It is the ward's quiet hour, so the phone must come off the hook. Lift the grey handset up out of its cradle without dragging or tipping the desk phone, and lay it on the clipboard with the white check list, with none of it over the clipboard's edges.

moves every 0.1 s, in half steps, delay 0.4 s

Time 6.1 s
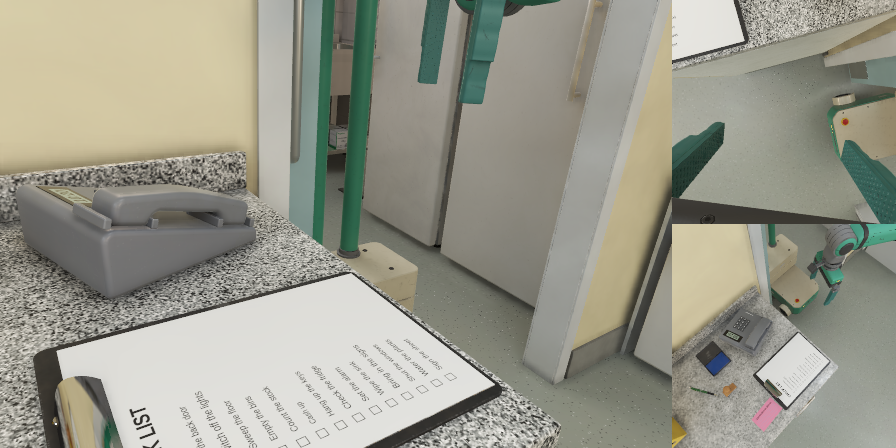C523 R535522406497600500483499598128e630464430

hold
R487502499497496503500
R468504495494492508488
R442508490489486515500
R419510487484480522489
R405512487481478525500
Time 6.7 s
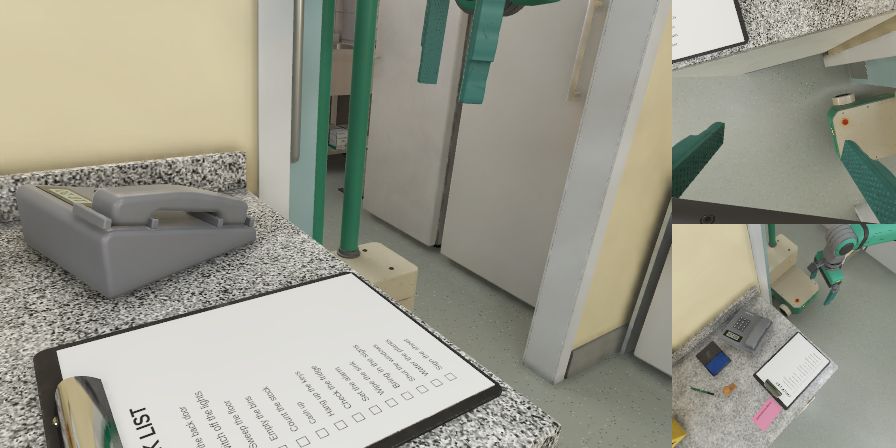C523 R535522406497600500482500598128e630464430

R398512486482476522490
R394512485484474522500e444516471
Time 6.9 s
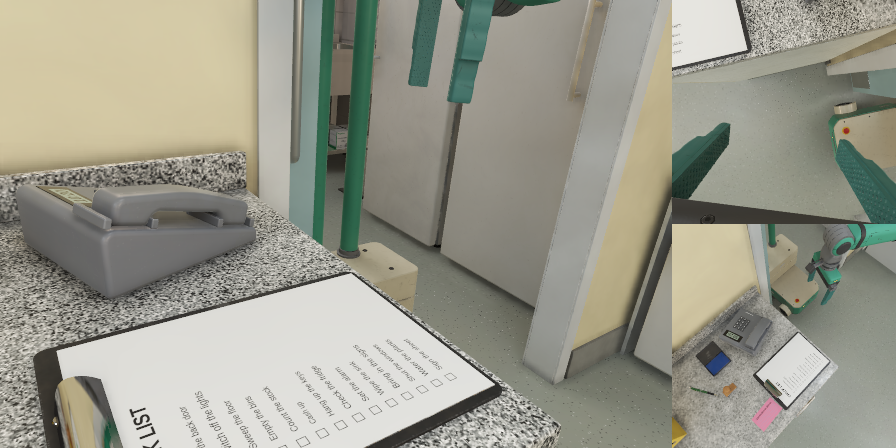C523 R531522405493600496479502598116e630465429

R390514486484472522488e434518470
R390516486486470522500e426516470
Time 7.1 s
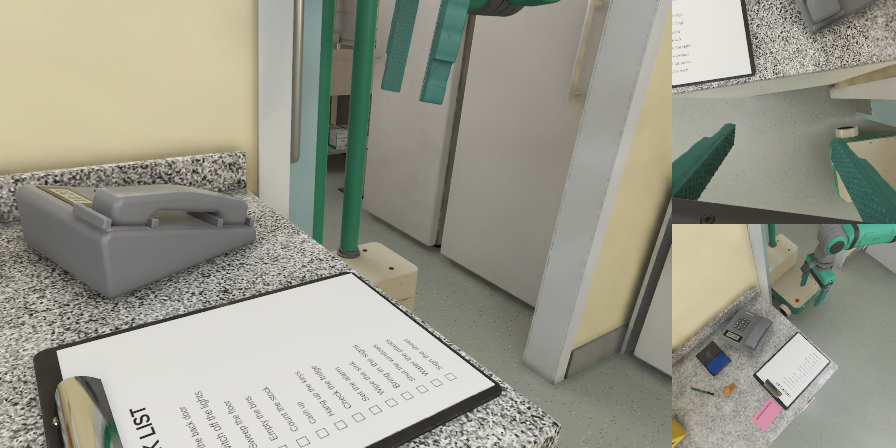C523 R521523404486598489470506595105e627466427

R389516488488470519489e416514472
R391516488488470519500
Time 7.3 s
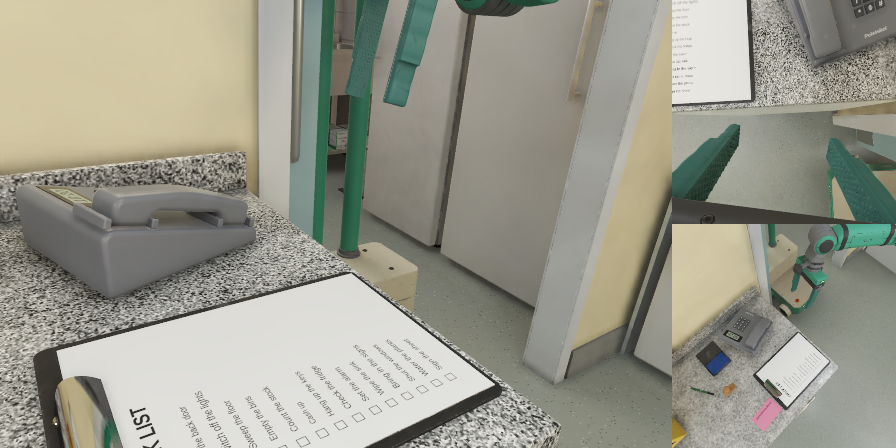C523 R513525402481597483464509593095e622467425

R390518486488470519500
R400520485489470517500
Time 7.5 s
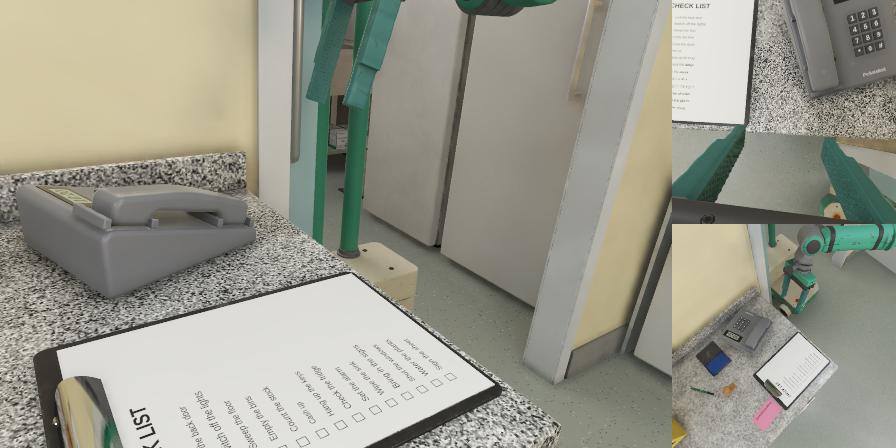C523 R499527400475593474451511586083e615469421

R413520487491472514500
R435518486492476512500
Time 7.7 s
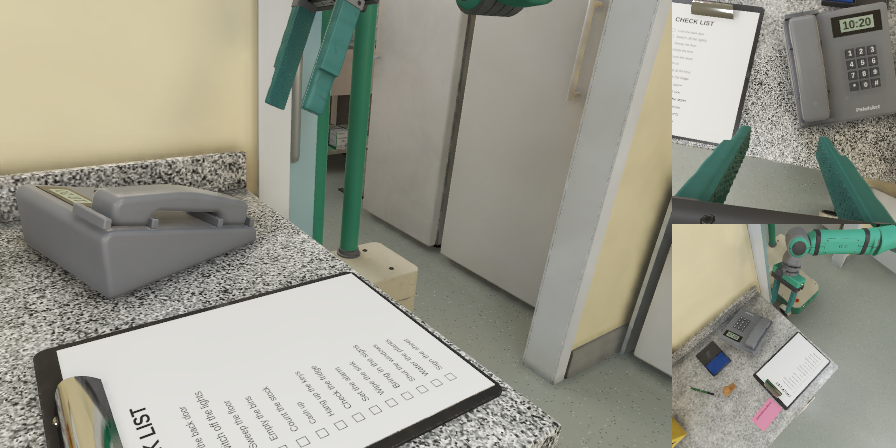C523 R487528399472590467441511580072e606470418

R456516487494482510500
R476510493495488507500
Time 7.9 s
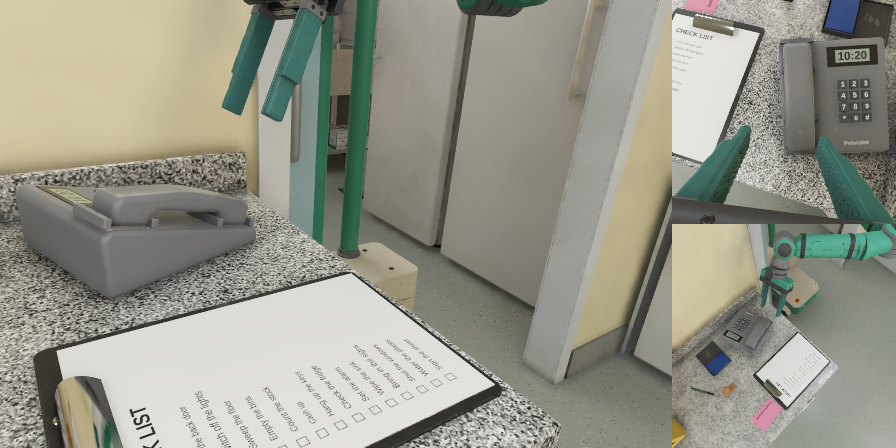C523 R476530397471587461432510572072e595471415

hold
hold
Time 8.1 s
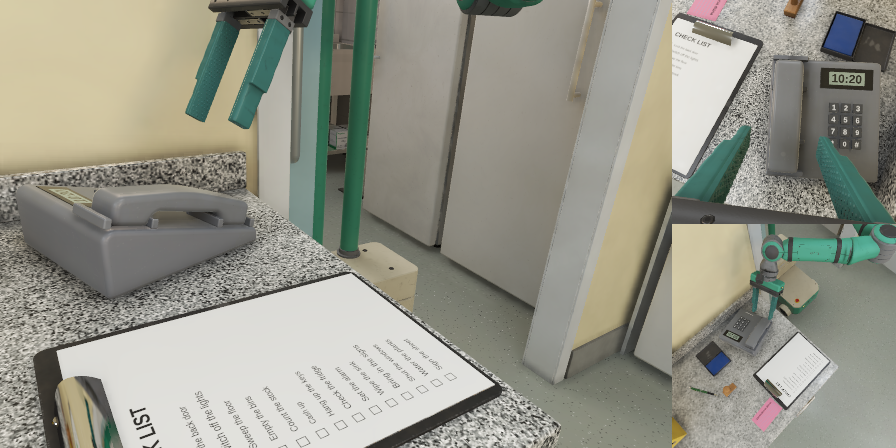C523 R467532396471585455424508565072e586473414

hold
hold
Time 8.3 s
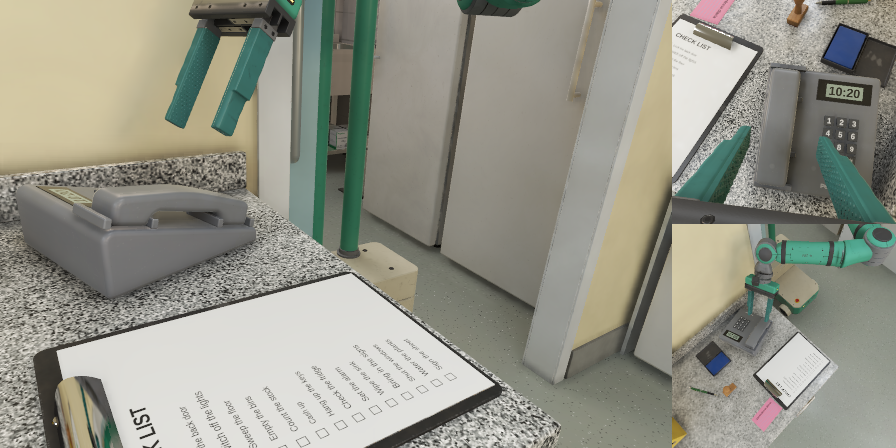C523 R463534394471583452420507560072e580475413

R505514495
R510528488
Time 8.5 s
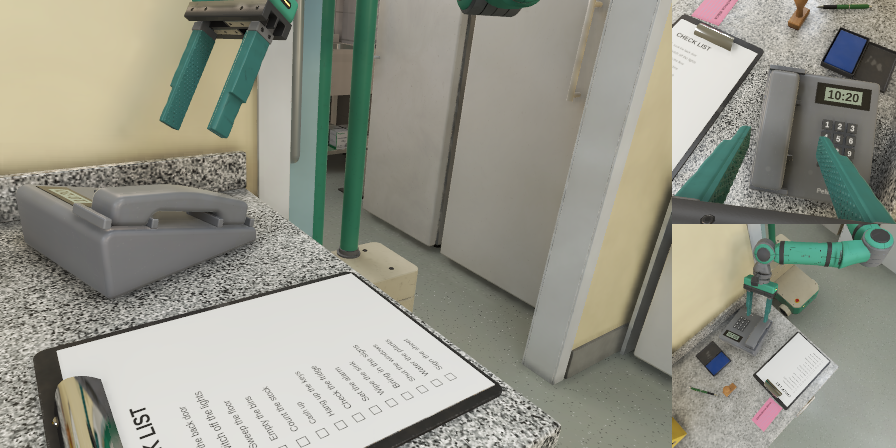C523 R463534394471582451419507559072e579476413

R503544479500502500500
R494554475
R488554472
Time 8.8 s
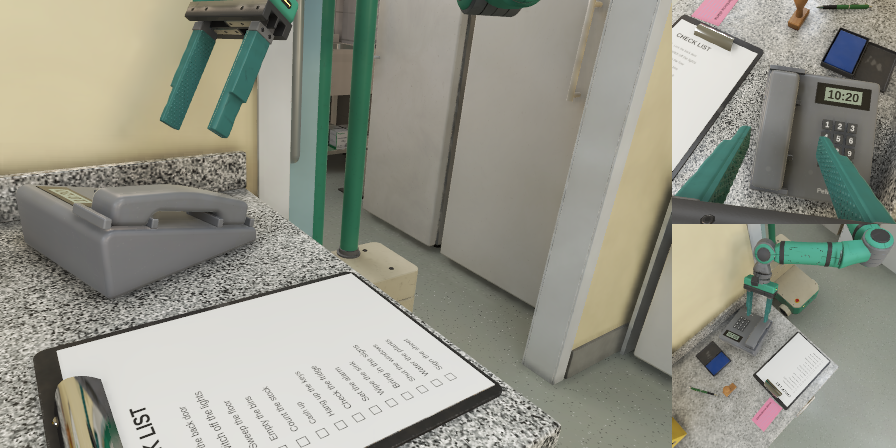C523 R463534394471582451420507559072e579476413

R486546474
R486542476
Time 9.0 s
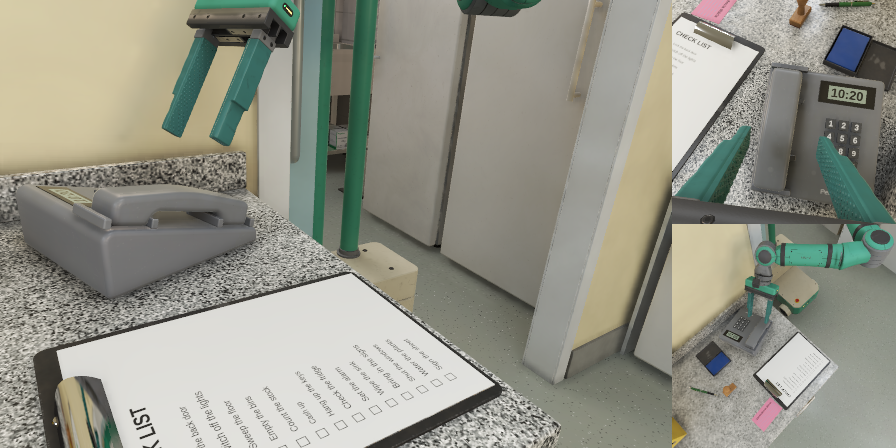C523 R463537393471582451420507559072e580478413

R487538478
R488530482
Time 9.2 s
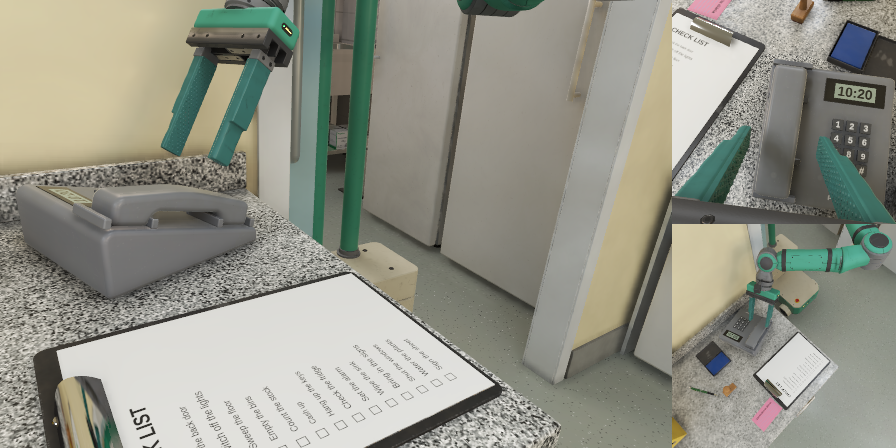C523 R463543391471582451420507560072e580481413

R493520487
R496510493
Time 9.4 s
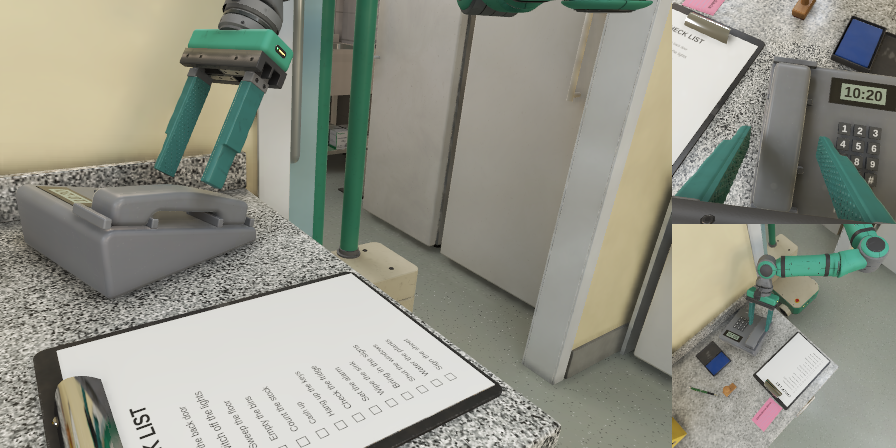C523 R461548388471582451420507560072e579485413

R500502498500502500500
hold
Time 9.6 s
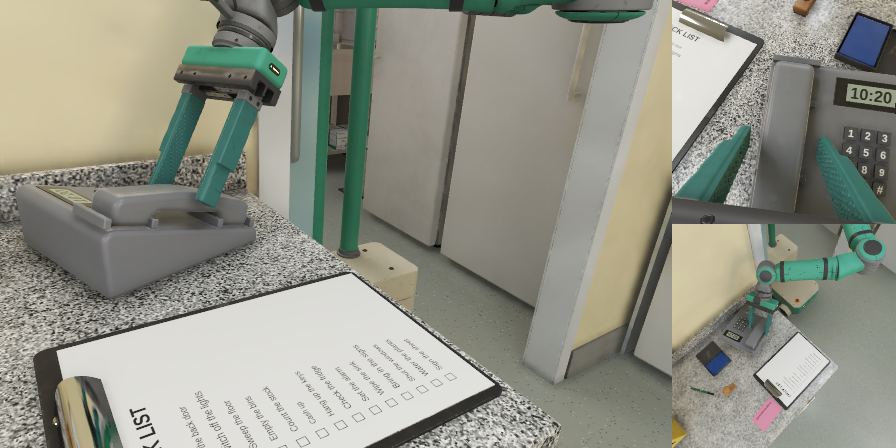C523 R460551386471582451420507560072e577487413

R500498500500500500460
R500500500500500500460
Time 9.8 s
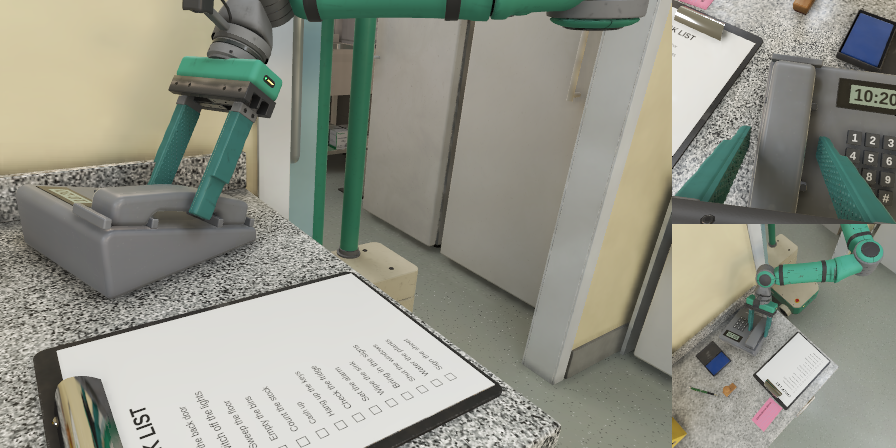C523 R459555384471582451420507560072e576489413

R500500500500500500460
R500500502500500500460
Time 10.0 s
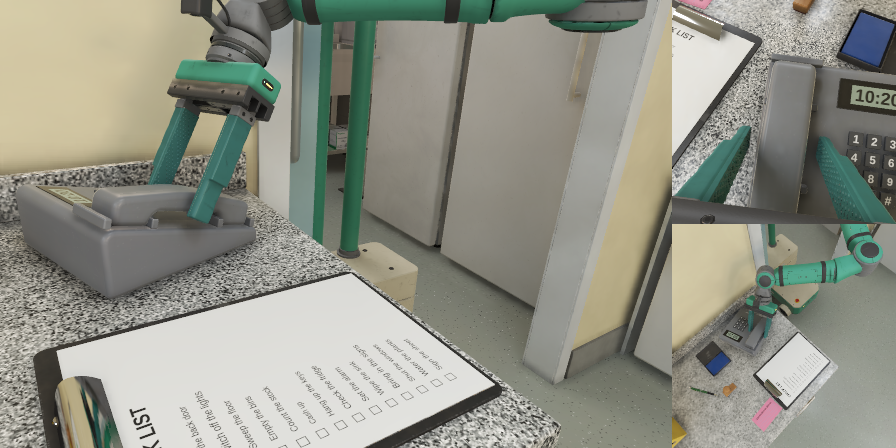C523 R459555383470582452420507560072e576489413

R500498502
R502492502
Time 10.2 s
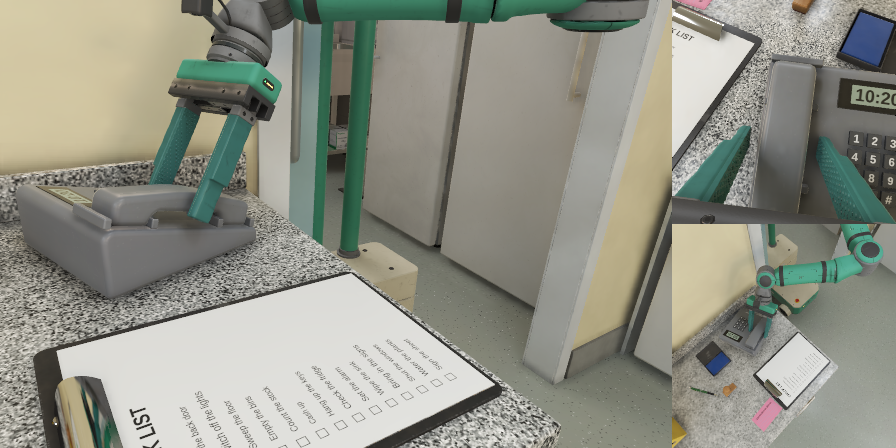C523 R459555383470582452421507560068e577489413

R505480505
R508462508
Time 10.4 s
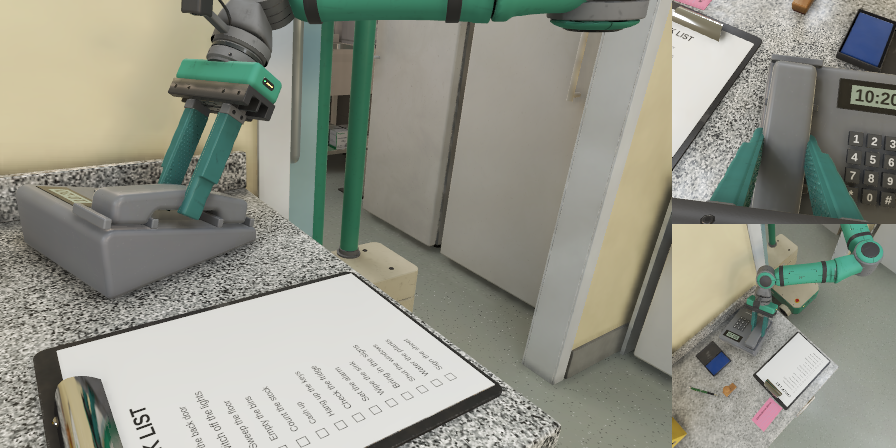C523 R459555383470582452421507560040e577489413

R508452510
R508452510
